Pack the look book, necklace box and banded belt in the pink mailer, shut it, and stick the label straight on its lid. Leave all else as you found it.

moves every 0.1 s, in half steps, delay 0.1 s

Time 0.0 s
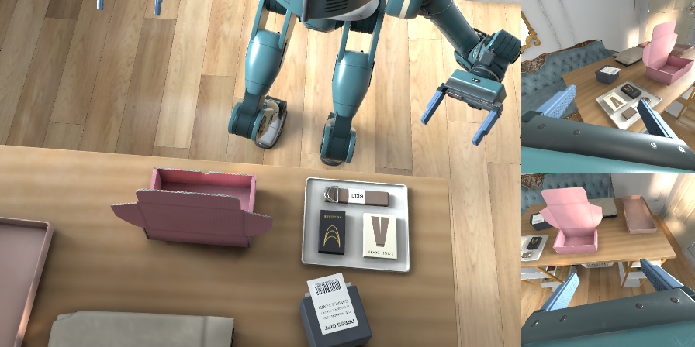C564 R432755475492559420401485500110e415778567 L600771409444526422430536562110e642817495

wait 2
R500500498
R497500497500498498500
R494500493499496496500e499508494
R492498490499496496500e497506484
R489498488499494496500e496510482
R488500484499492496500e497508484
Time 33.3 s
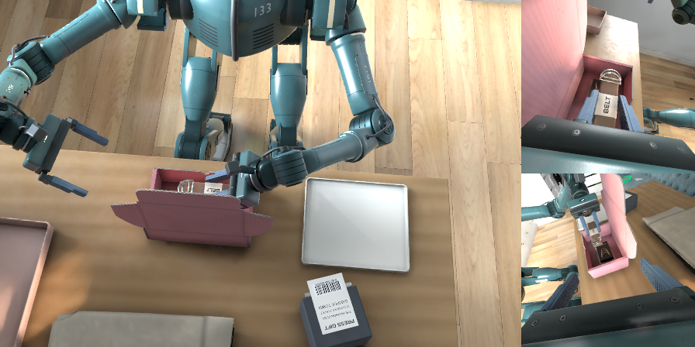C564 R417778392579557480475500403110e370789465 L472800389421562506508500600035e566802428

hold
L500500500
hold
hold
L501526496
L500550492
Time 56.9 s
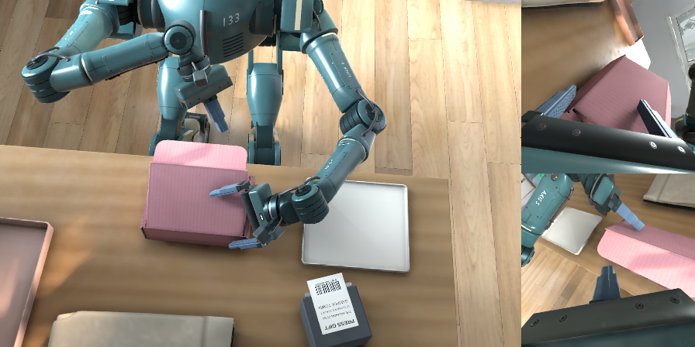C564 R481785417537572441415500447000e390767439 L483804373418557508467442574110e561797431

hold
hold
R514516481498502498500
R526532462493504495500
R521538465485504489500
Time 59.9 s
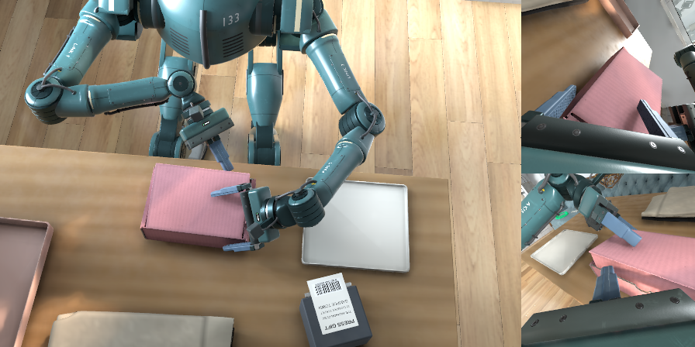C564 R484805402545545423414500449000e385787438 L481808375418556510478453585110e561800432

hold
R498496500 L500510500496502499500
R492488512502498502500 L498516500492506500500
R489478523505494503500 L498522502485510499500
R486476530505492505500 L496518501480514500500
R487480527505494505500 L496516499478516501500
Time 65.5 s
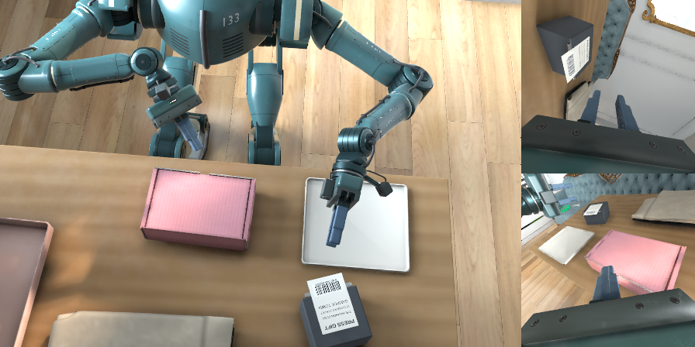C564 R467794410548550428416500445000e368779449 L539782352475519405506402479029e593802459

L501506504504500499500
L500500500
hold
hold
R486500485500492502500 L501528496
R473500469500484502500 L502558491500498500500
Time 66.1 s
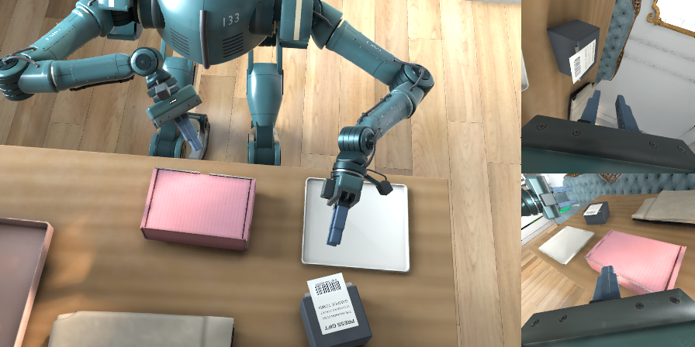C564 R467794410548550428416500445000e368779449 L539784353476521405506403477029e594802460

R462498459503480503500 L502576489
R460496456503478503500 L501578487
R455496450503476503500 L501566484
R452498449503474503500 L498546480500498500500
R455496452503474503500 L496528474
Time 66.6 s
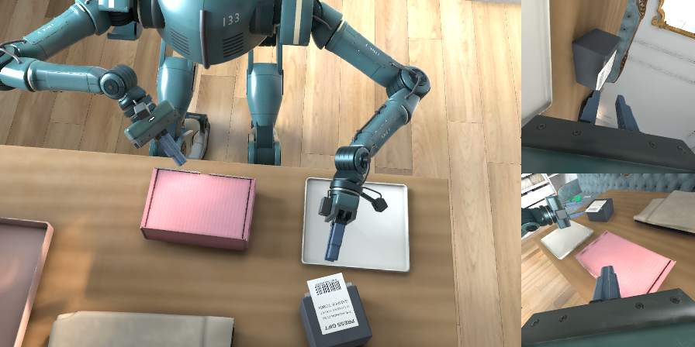C564 R457793400558554439428500431000e358782458 L540802349476521405506403477029e593808462

R460496456503476503500 L493518469
R465496461501480504500 L492510465
R471498469501484504500 L493506467
R484500483500490502500 L493504479
hold
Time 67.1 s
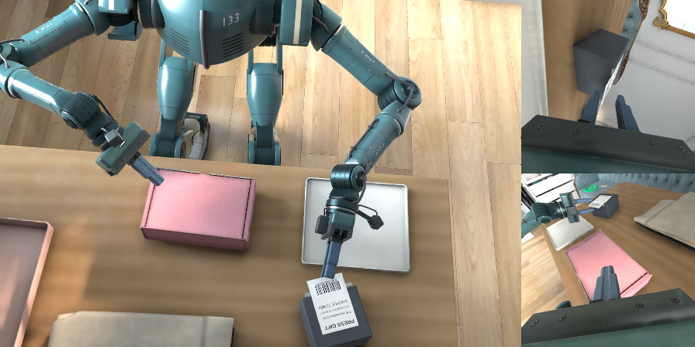C564 R447792389568557454444500417000e356784460 L538806341477521405506403477029e588812456

hold
R500500502 L502500500500500500496
hold
hold
L500500502500500500496
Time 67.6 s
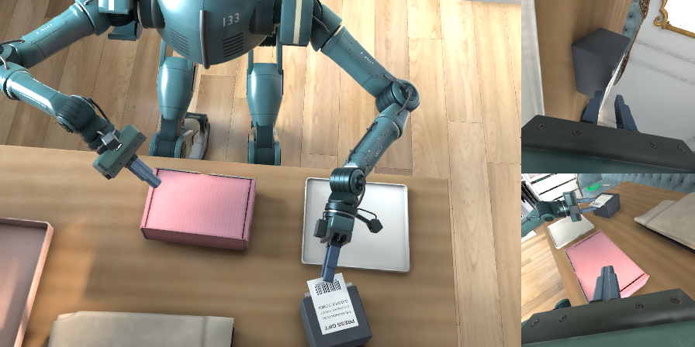C564 R446792389569557455445500417000e356785460 L538807340477522405506403477025e587812456

hold
L500500500500500500496
hold
L500500500500500500496
hold
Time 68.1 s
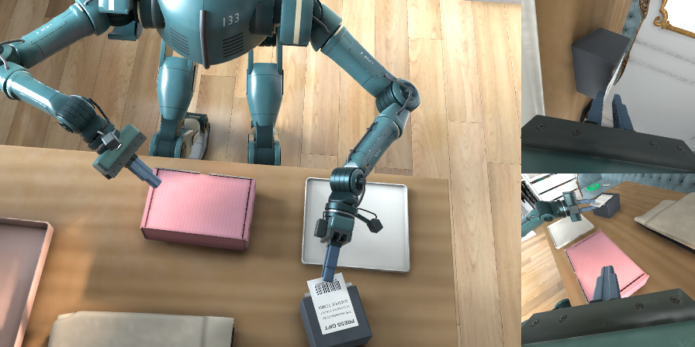C564 R446792389568557455445500417000e356785460 L538807340477521405506403477017e587812456

L500500500500500500497
hold
L500500500500500500497
hold
L500500500500500500497
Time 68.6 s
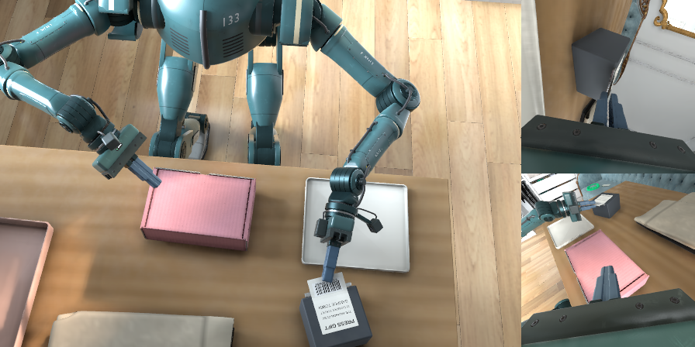C564 R446792389568557455445500417000e356785460 L538807340477521405506403477002e587812456

hold
L500502500
hold
hold
L501476506
L503450512
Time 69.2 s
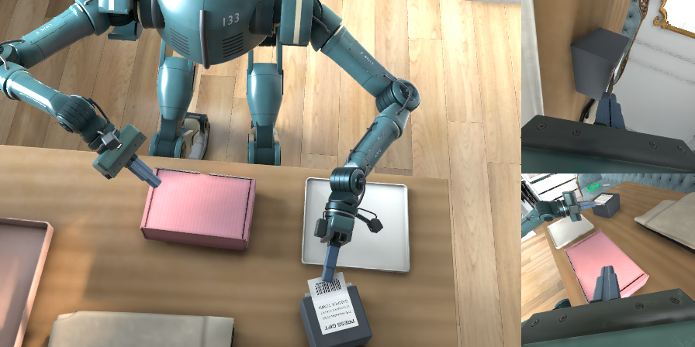C564 R446792389568557455445500417000e356785460 L538806340477521405506403477000e587812456

L505434523
L505438532
L494440550500502500500
L474446567500506500500
L446468571500510500500
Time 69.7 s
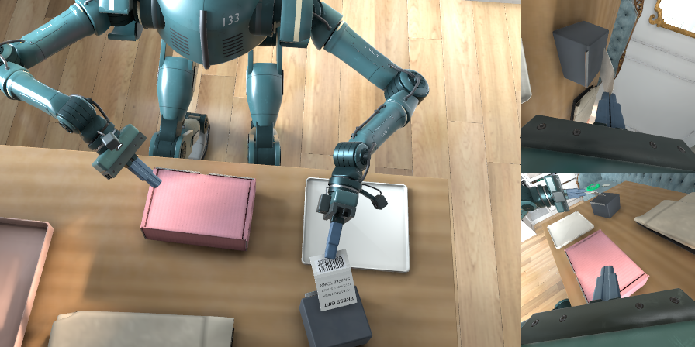C564 R446792389569557455445500417000e356785460 L537790350476521405506403477000e591805458

L422490564500514500500
L409502561500516500500
L406504559500516500500
L406506559500514500500
L406508559500516500500
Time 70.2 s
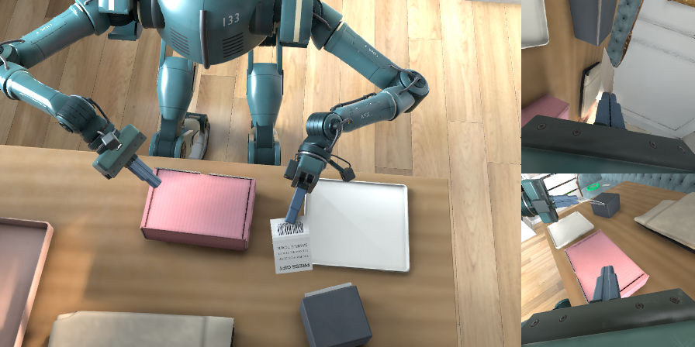C564 R446792389568557455445500417000e356785460 L516788367465521409503403476000e591806458

L408506559500516500500
L408506559500516500500
L406506559500516500500
L408506559500514500500
L408504559500514502500
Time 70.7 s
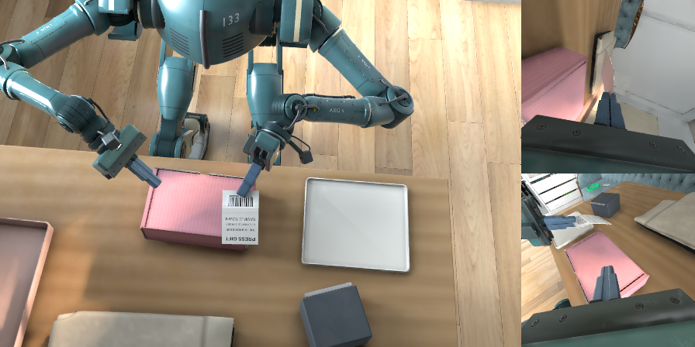C564 R446792389568557455445500417000e356785460 L491790383452521415499403476000e583811450

L410504556500514500500
L426504547500512500500
L446504536500510500500
L472502520
L487502507
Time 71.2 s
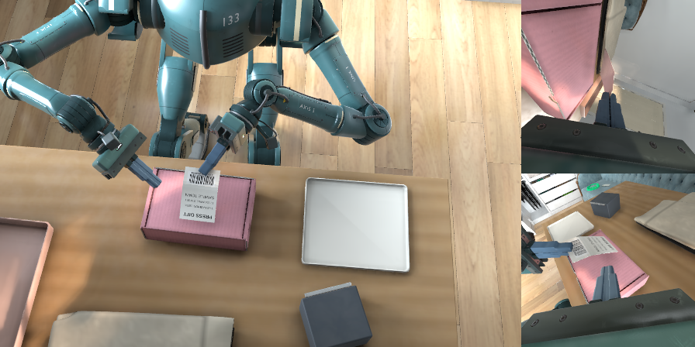C564 R446792389568557455445500417000e356785460 L472791395443521420497403476000e569816441

hold
hold
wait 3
L502498500
hold
L502500500500502500500
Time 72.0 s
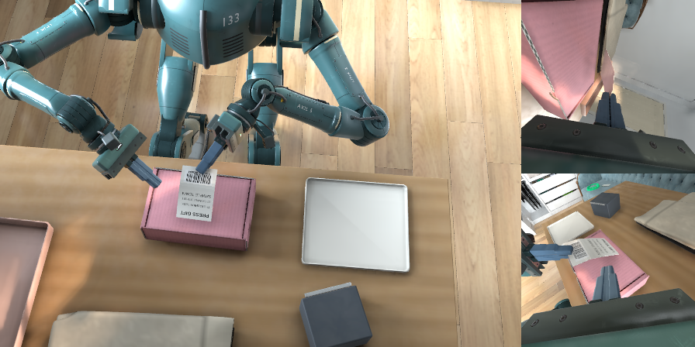C564 R446792389568557455445500417000e356785460 L471791396443521420497403476000e568816440

hold
hold
R521510485 L500524500500498500500
R545518472 L500548500
R563526462 L502550500500498500500
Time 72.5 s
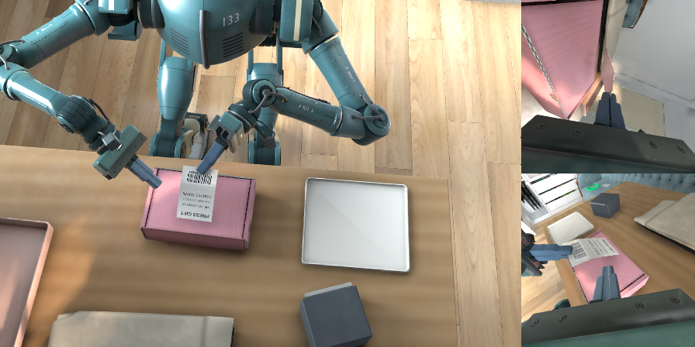C564 R448793387568557454445500417000e357785459 L471793396443521421497403476000e569817441

R567526459500500500500e551500452 L500538502
R561526462e548500459 L500534502
R547520469e540500469 L500530502
R531526483 L500520502
R521532493
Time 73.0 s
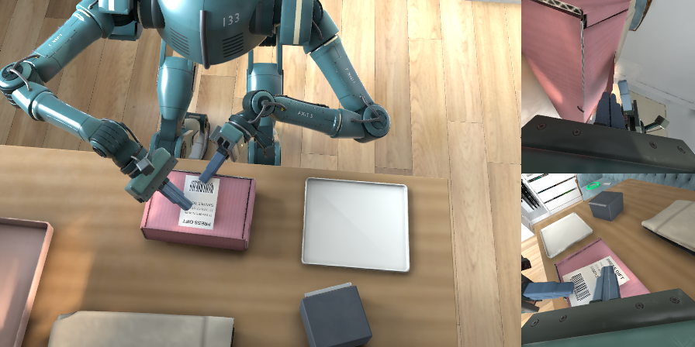C564 R463800377568558455445500416000e369785447 L471804396444521420497403476000e570823446

R512534499
R504526501
R500522500500498500500
R500520500
R500514500
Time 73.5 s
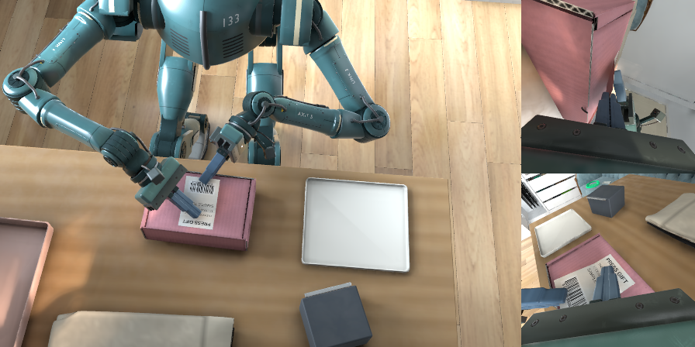C564 R466807376569557455445499416000e371789446 L471805396444521420497403476000e570824446

hold
R498514500
hold
L500500500500500500513
hold
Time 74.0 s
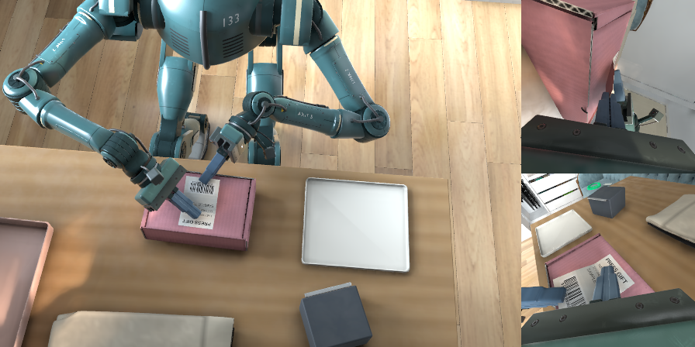C564 R466807376569556455446499416000e371789446 L471805396444521420497403476000e570824446

hold
L500500500
L504500501
L522496499
L542494497
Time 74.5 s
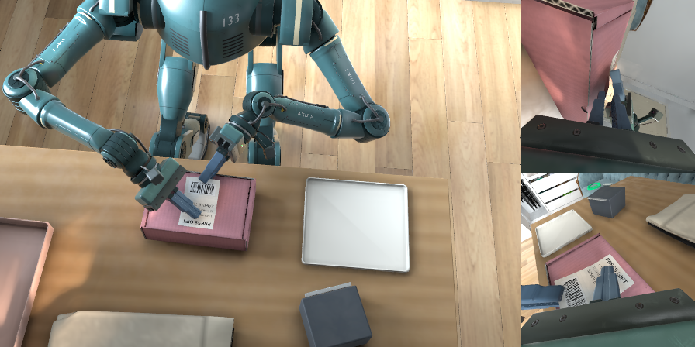C564 R466807376569556455446499416000e371789446 L472804396444521420497403476013e571824446

L552496495
L554500494
L552502493
R497512503 L545506492
R485512516 L527514494
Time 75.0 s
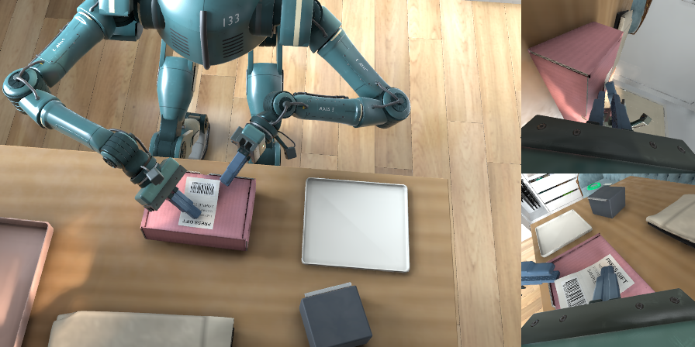C564 R466807376569556455446499416000e371789446 L485804395444521420497403476013e584818455

R476512532 L512524497
R481512543 L502518498
R494512550
R506512554
R507512552
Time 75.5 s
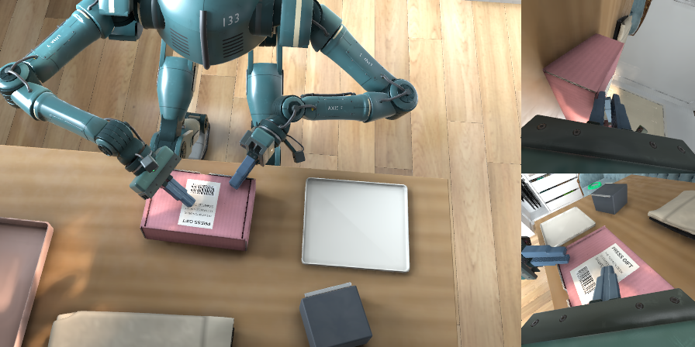C564 R463807385569556455446499416000e365789451 L488806395443520420497403477012e588818460

R512510546502500502500
R521510539
R535510521
R543508501
R532508477
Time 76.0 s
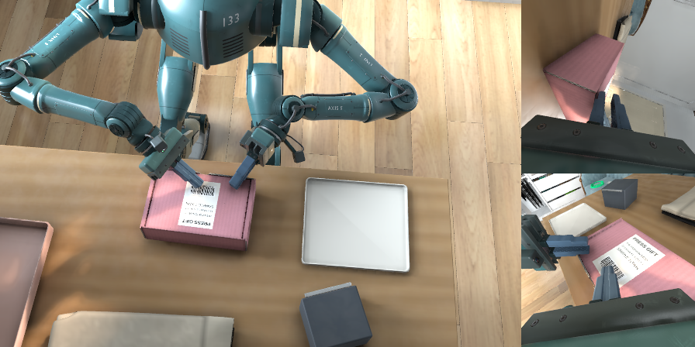C564 R468808395569556455446499416000e364789451 L488806395443520420497403477012e588818460

R513508458e526496480
R499508449e519492486
R495508448e516498488
R493508446
R493508448
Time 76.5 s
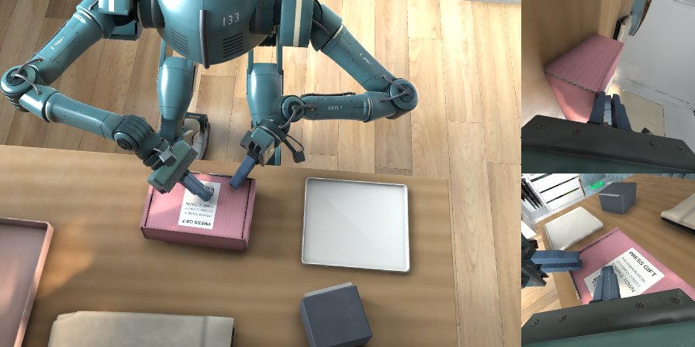C564 R472807385569556455446499416000e370788447 L488806395443520420497403477012e588817460

R493508446
R493510450
R495510468
hold
hold
